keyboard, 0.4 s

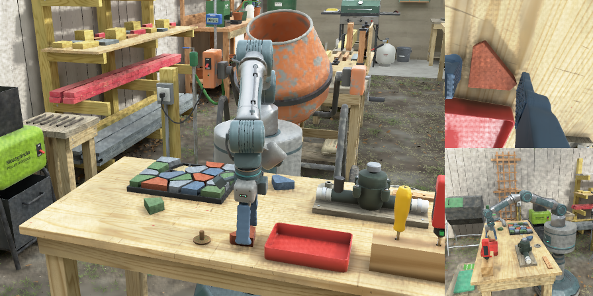R 66 591 1134, 5 98 19, 25 -20 95, 73. Base. Camera 625, 0 33 95, 100 1 0

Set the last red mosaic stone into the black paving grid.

> x21
